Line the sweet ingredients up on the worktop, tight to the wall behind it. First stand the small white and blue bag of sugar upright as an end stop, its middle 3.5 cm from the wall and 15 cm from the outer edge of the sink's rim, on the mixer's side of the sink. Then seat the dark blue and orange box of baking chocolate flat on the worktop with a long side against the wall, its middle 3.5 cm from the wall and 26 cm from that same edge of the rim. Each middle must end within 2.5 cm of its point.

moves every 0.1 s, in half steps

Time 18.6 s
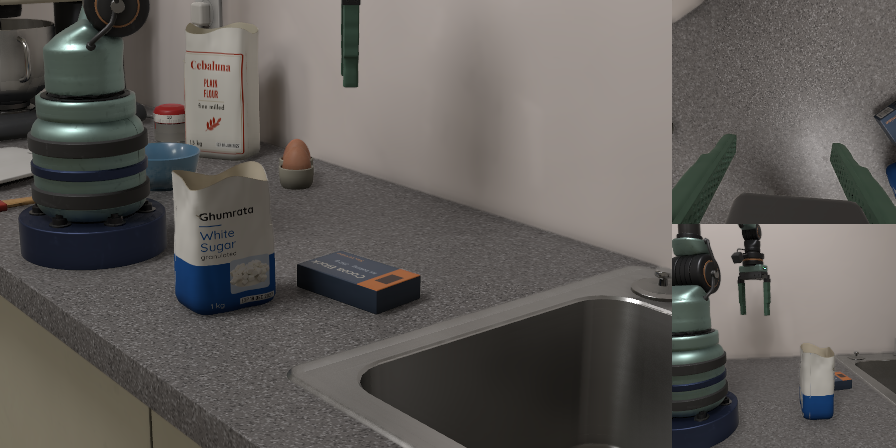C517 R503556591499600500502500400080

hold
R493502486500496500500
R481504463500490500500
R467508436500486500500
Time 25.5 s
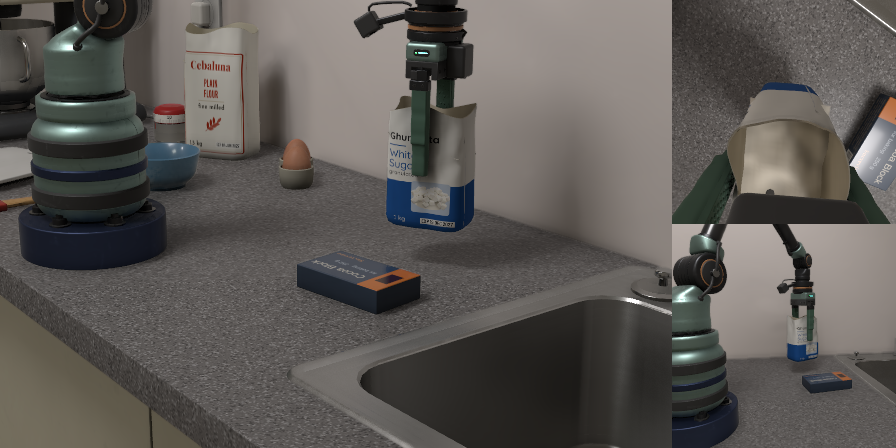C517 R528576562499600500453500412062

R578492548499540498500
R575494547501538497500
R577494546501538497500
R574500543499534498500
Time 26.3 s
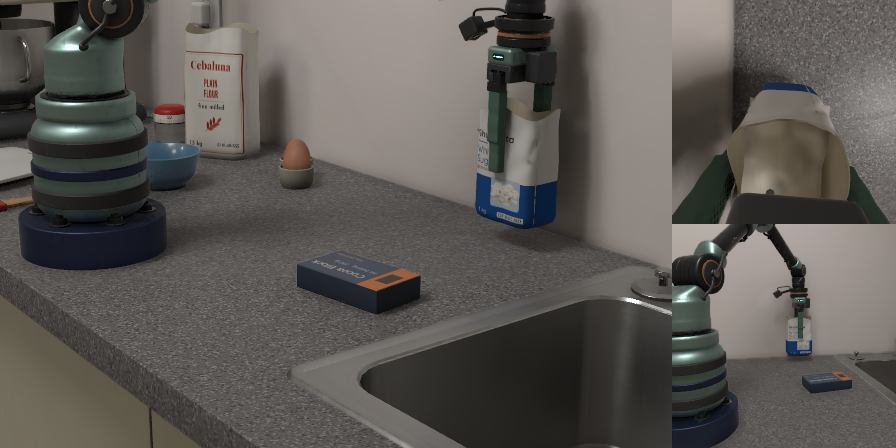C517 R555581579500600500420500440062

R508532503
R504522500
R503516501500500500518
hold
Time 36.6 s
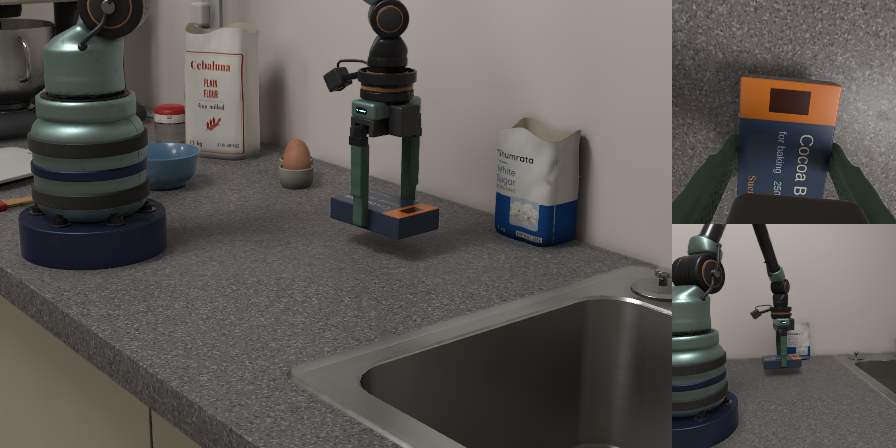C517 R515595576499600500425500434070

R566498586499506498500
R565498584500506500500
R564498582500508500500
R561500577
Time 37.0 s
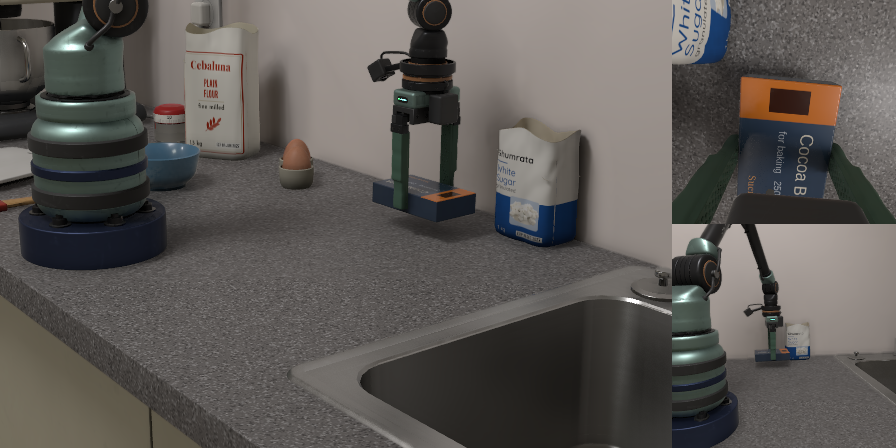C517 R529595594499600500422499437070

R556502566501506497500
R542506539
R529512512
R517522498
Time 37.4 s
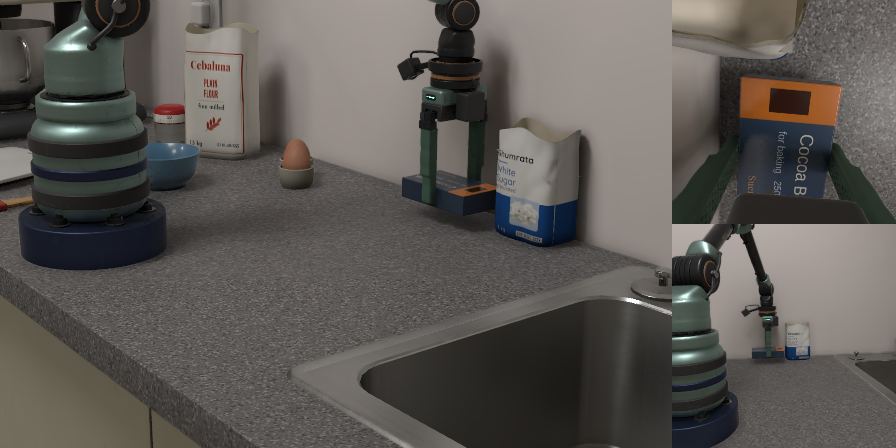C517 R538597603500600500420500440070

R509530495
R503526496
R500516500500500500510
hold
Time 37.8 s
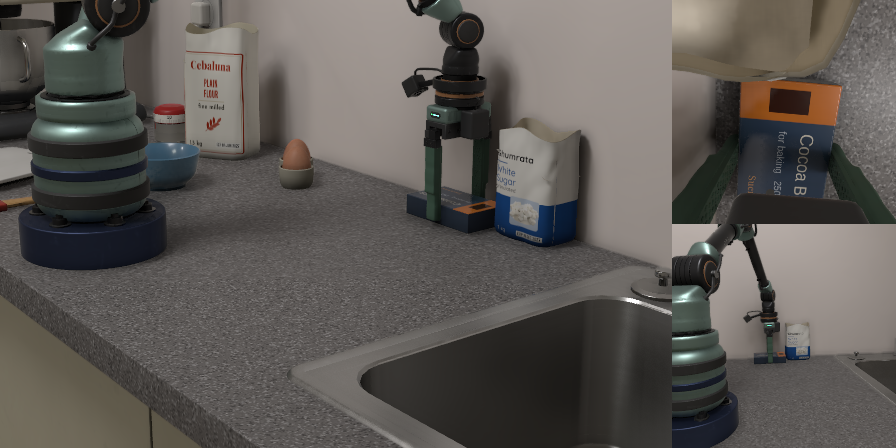C517 R539602602500600500420500440070

R500500500
hold
hold
hold
R500476500
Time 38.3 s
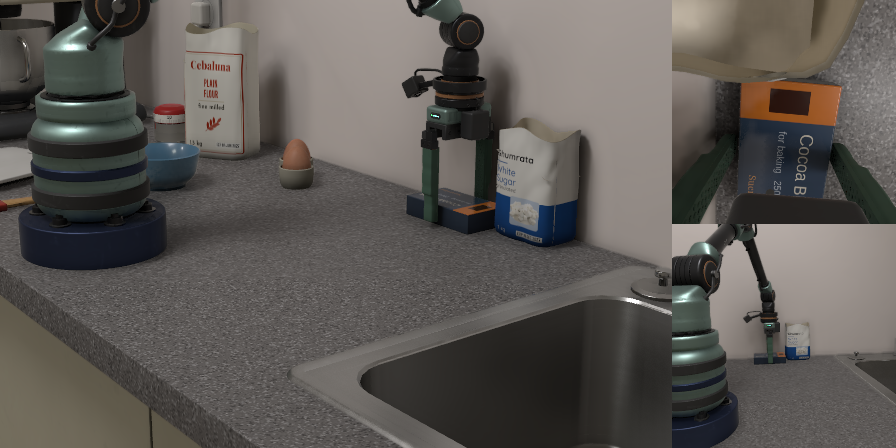C517 R539602602500600500420500440080

R497452499
R489450492
R475464481
R453482465
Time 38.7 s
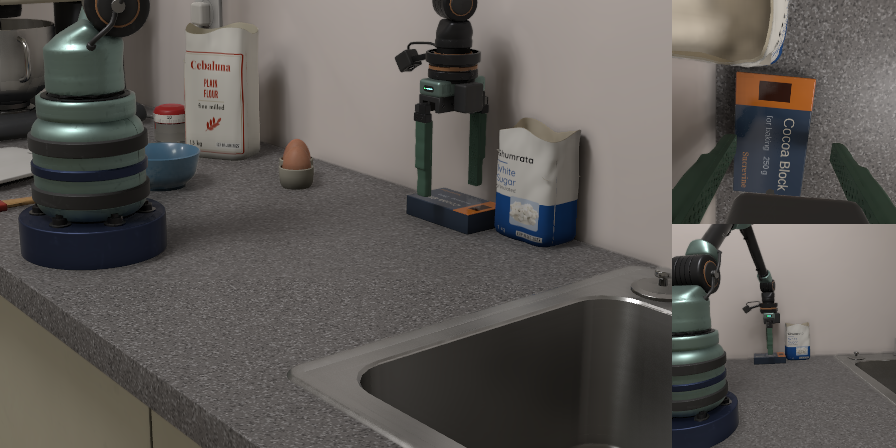C517 R535593600500600500420500439080

R434494450
R426506443
R427516445
R452530464
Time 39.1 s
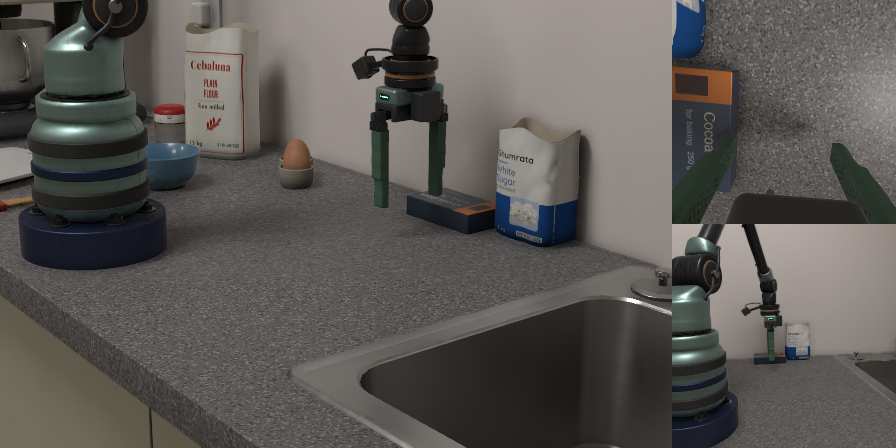C517 R520595589501600500420501440080

R478540484
R501538502
R514528511
R524514517
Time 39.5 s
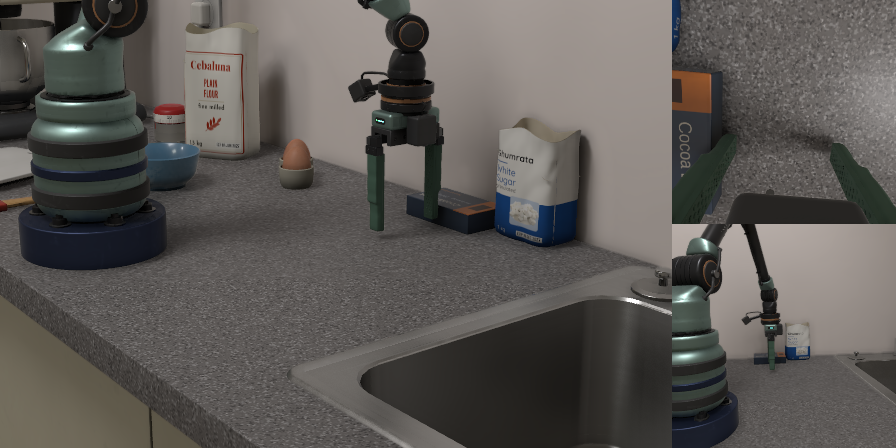C517 R521602589500600500420500440080

R526504520
R527500522
R525500519
R518500513
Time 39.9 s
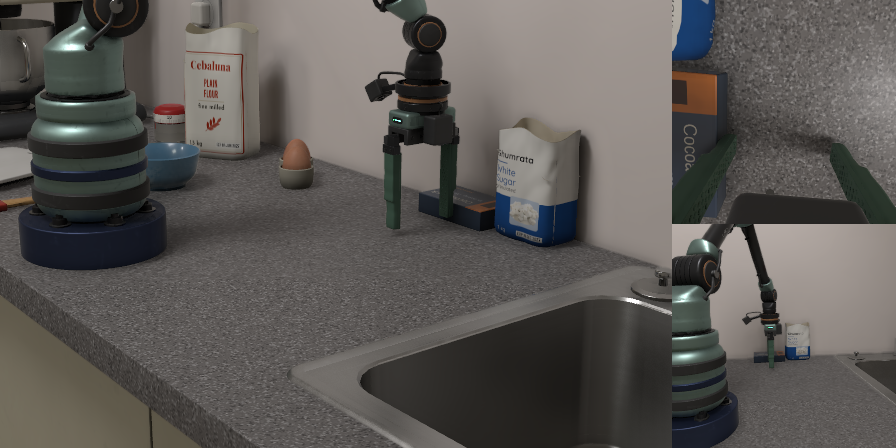C517 R526602593500600500420500440080

R512500510
R507500505
R504500503
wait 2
R491498491
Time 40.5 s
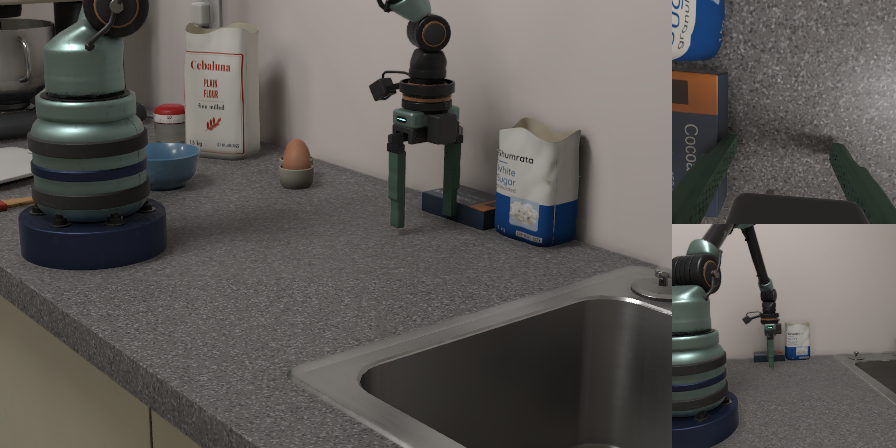C517 R527602594500600500420500440079

R478496484
R474482480
R476466483
R471446479
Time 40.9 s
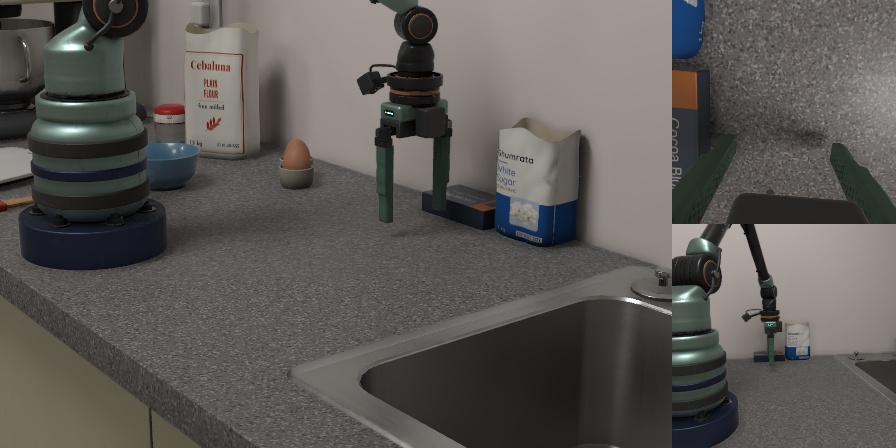C517 R523598590500600500420500440080

R464432473
R463426472
R464430473
R470444477
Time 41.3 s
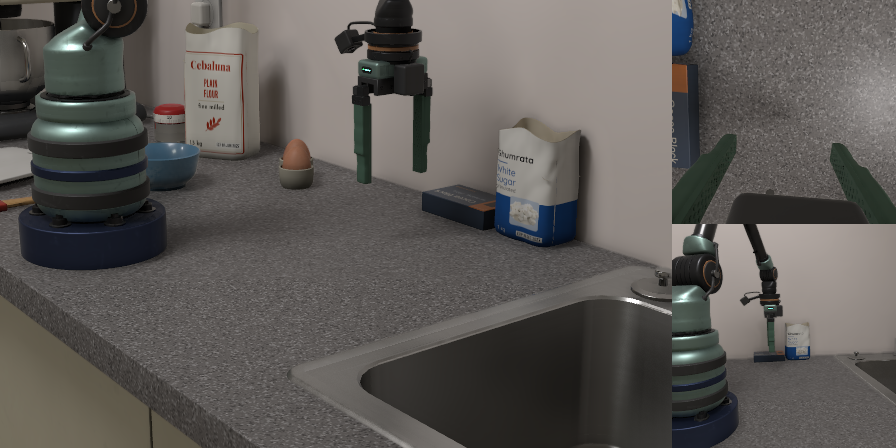C517 R516583585501600500420501440080

R478462484
R489482492
R496494497
hold
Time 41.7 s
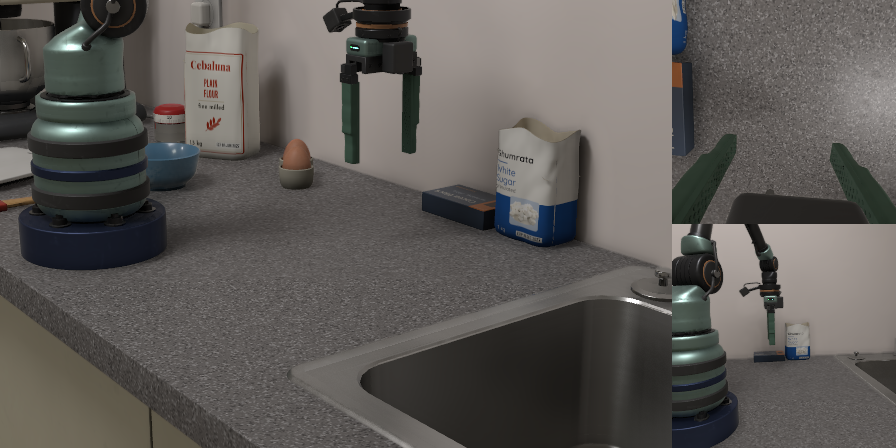C517 R513578583500600500420500440080

hold
hold
hold
hold
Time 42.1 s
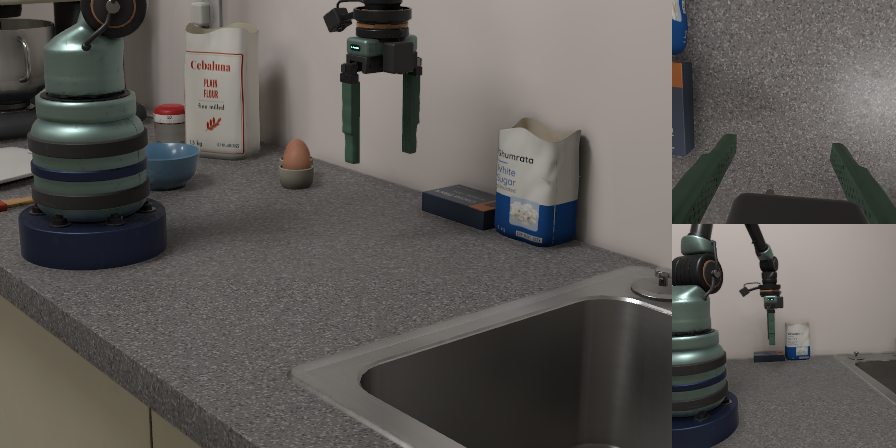C517 R513578583500600500420500440080

hold
hold
hold
hold
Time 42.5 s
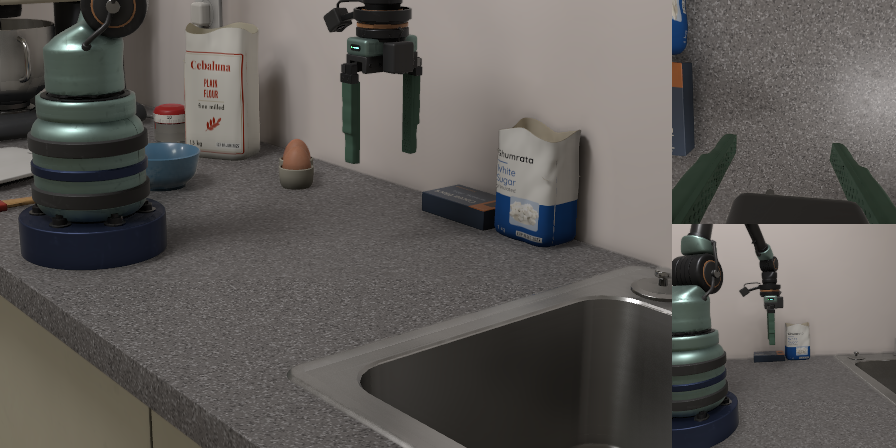C517 R513578583500600500420500440080

done
